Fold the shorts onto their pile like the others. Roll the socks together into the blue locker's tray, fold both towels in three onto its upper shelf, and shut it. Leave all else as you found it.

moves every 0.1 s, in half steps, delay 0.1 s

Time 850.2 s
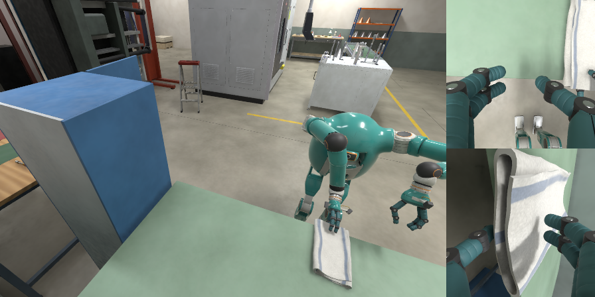C535 R638729401467550420482413453058t500462645i512537646m488537646e632629448 L689683379478590462408494539036t500527645i512474647m488474647e777631410

hold
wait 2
R500502500
R499502502
hold
hold
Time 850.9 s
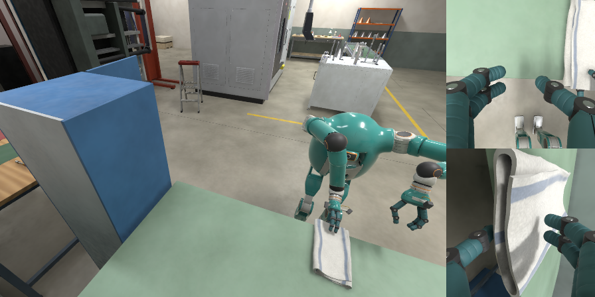C535 R638729401467550420482413454058t500462645i512537646m488537646e632629448 L689682379478590462408494539036t500527645i512474647m488474647e777630410

hold
R502490501t500508500i500492500m500492500
R501482503t500512500i500488500m500488500e485488505
R501478503t500503500i500498500m500498500e474486506
R500478504t500513497i500490498m500490498e478490506
R501478503t500502500i500499500m500499500
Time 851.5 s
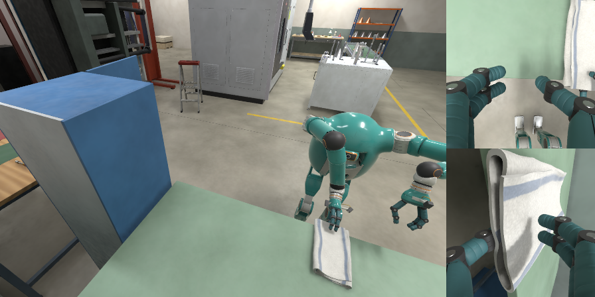C535 R638725402467550420481413454043t500469645i512530646m488530646e629626450 L689682379478590462408494539036t500527645i512474647m488474647e777630410

R500480500t500512497i500490498m500490498 L502500501
R500482496t500499501i500499501m500499501
R497488492t500507499i500495500m500495500
R494490489t500496502i500502502m500502502
R495494487i500502501
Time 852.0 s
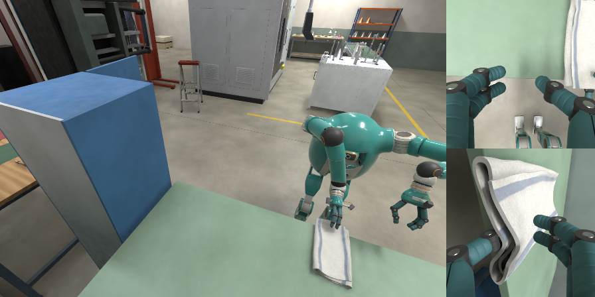C535 R638721401467550420482413454027t500478644i512523646m488523646e627622451 L689682379478590462408494539036t500527645i512474647m488474647e778631410

R494496484
R494498484i500501500m500501500e484504502
R496500490e482504501
hold
hold
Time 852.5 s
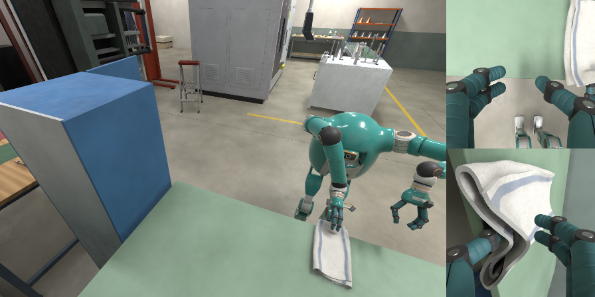C535 R637720398467550420482413453034t500474646i512525647m488525647e625623451 L689683379478590462408494539036t500527645i512474647m488474647e777631410

R500496500498500499500
hold
hold
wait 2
R499500497t500504500i500495500m500495500
R500500496t500505500
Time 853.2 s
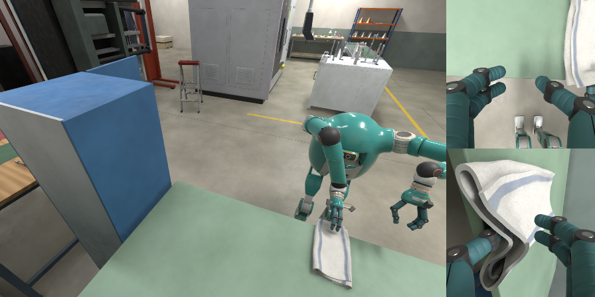C535 R637720398467550420481413454034t500474646i512525647m488525647e624623451 L689682379478590462408494539036t500527645i512474647m488474647e778630410

R499502497t500505500i500495500m500494500
R501506498t500505500i500495500m500494500
R500506500t500505500i500495500m500494500
R501506503t500505500i500495500m500494500
R501506503t500505500i500495500m500494500
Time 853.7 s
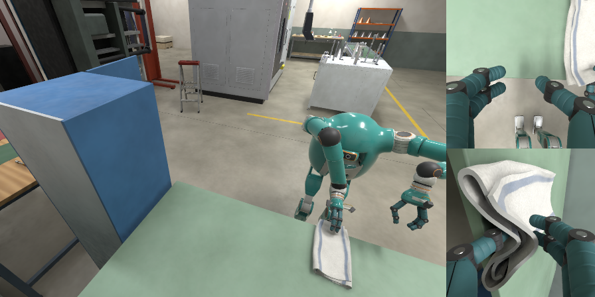C535 R637721397467550420481413454016t500483646i512516647m488515647e625624451 L689682379478590462408494539036t500527645i512474647m488474647e778630410

R501506503t500505500i500495500m500494500
R501506503t500505500i500495500m500494500
R501506503t500505500i500494500m500494500
Rt500506500i500494500m500493500
R499500502t500507499i500494499m500493499
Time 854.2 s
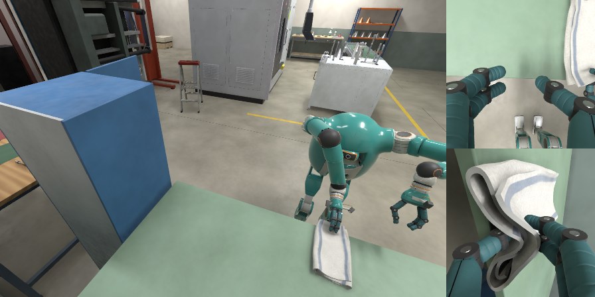C535 R637723398467550420481413454006t500487647i512510647m488510648e625625450 L689682379478590462408494539036t500527645i512474647m488474647e778630410

Rt500502499i500493499m500491498
R500500500i500492499m500495498
hold
Rt500504498m500495498
Rt500516493i500490494m500487494
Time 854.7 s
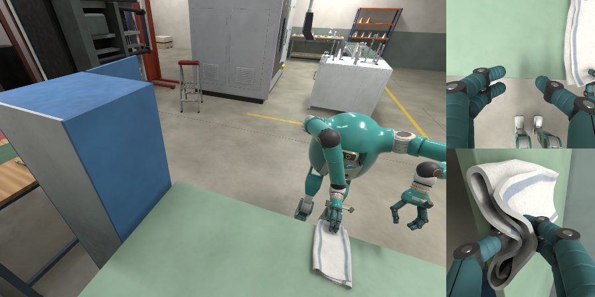C535 R637723398467550420481413454003t500486647i512506648m488507648e625625450 L689682379478590462408494539036t500527645i512474647m488474647e778630410

Rt500527486i500482489m500479489
Rt500534480i500476485m500473485
Rt500532481
Rm500475486
R498496499
R496478494
R495458487e479466515
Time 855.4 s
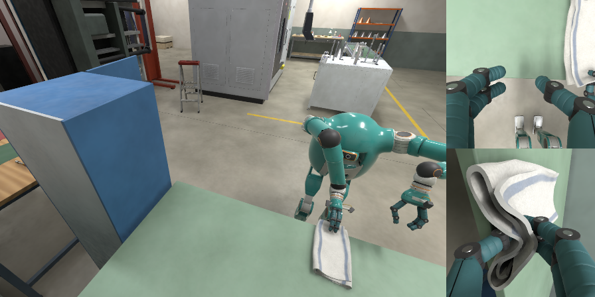C535 R636721398467550420481413454000t500489646i512505647m488505647e624624451 L689682379478590462408494539036t500527645i512474647m488474647e778631410

R495448485e464470519
R493448486
R491448485
R494448484e475466522
R495448485e467476523
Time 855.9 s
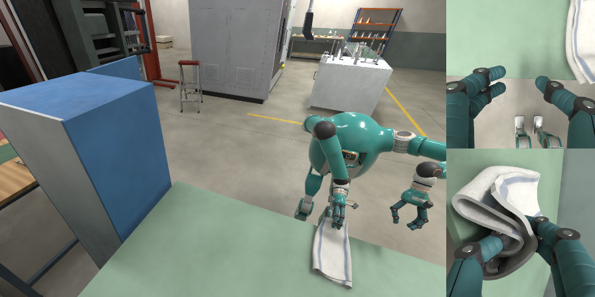C535 R635708394468550419481413454000t500489646i512505647m488505647e617614457 L689682379478590462408494539036t500527645i512474647m488474647e778630410

R493448486
R490448483i500477487
R489450480497500501500
R487454479e479482519
R487452479497500501500e470490520
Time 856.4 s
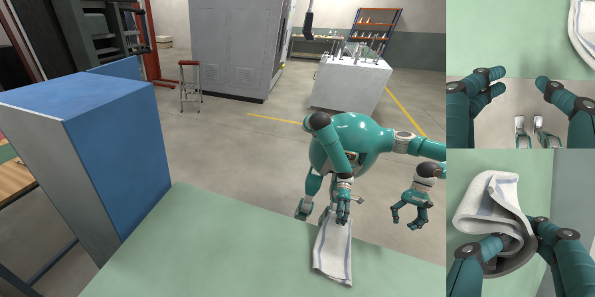C535 R633694389467549419482413455000t500489646i512505647m488505647e611607463 L690682379478590462408494539036t500527645i512474647m488474647e778630410

R485452479495500502500e477488519
R487452479
R490452478497500501500
R487452479496500500500e482488518
R487452479496500500500e473498517
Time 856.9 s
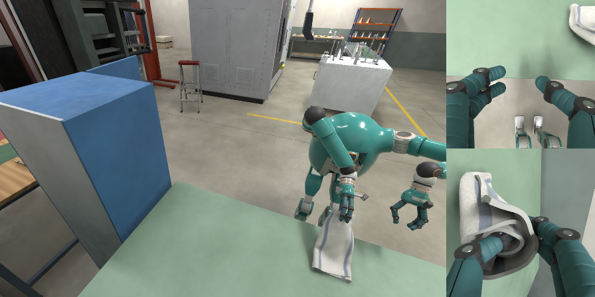C535 R629680382467545417483411458000t500489646i512505647m488505647e606603468 L690682379478590462408494539036t500527645i512474647m488474647e778630410

R484452480497500503500e480494517
R483448489495500502500 L504490502495506507500
R484444498493500501500e478486526 L508480501489512515500
R483442504494500504500e469492528 L512476503488516519500
R481444505494500504500 L510478502488518519500
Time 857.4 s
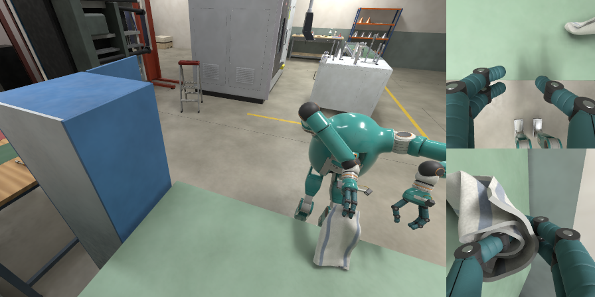C535 R624665380466541415485409462000t500489646i512505647m488505647e600601474 L691679380467585459412488547036t500527645i512474647m488474647e785630413

R481446503493500501500 L508480501486516518500
R482444501492500503500e478490527 L508478501486516518500
R481442503494500504500e472500525 L511478500488516519500
R480446507495500502500 L510478502488516519500
R476454520495500502500 L502482505489516517500
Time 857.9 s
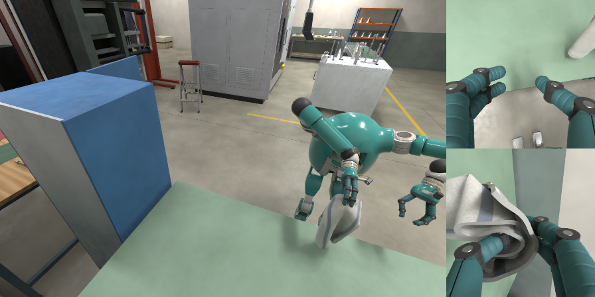C535 R619650381465535413487406468000t500489646i512505647m488505647e593598482 L693672380447572456423481561036t500527645i512474647m488474647e797630422

R476462536e470494541 L493484506491514516500
R475466544497502501500e460504544 L491482507491514516500
R474466546497502501500 L491482507489514515500
R474468546 L491484507489512515500
R475466544497502501500e463510547 L490484509489512515500
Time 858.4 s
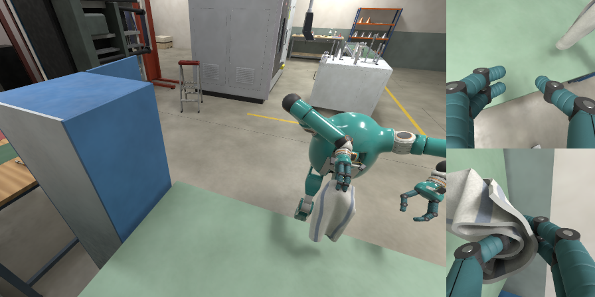C535 R613641391464532412488405470000t500489645i512505647m488505647e584598494 L690668382433560457434477572036t500527645i512474647m488474647e803630427

R475466544e462520545 L491482507489514515500
R473468545e463522547 L489482506489514515500
R475466544497502501500e469516548 L489484506491512516500
R474466546e471518549 L491482507489512515500
R475468544e474520547 L491484507490514513500
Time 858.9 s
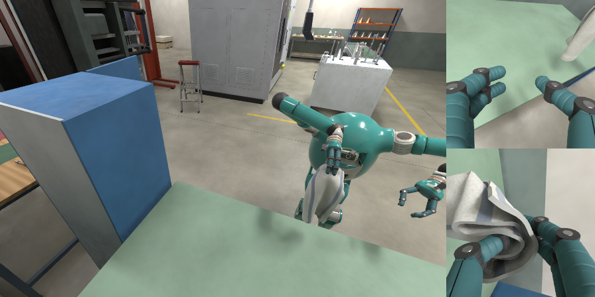C535 R606632403462530412488405472000t500489645i512505647m488505647e574603507 L687663384420546461446476581036t500527645i512474647m488474647e806631430

R473468545497502501500e477518551 L491484507489514515500
R474466546e478520547 L489482506489512515500
R477466545e479524545 L489484506491512516500
R475466544497502501500 L489484506491514516500
R476468542 L490486509490514513500
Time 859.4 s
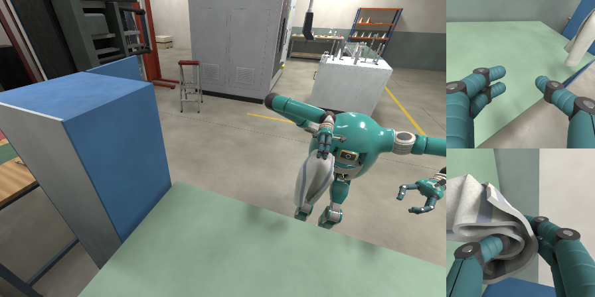C535 R598622416461528412488404474000t500489645i512505647m488505647e568609521 L684658386410529469462478590036t500527645i512474647m488474647e807631431

R483474534e490516535 L492486508491512511500e501506498
R492486525 L496490505494510510500e503516499
R494492519 L495490502494510508500e502528494
R496490520502500501500 L495488502494510510500e507546494
R495486526 L496488505491512511500e505552493
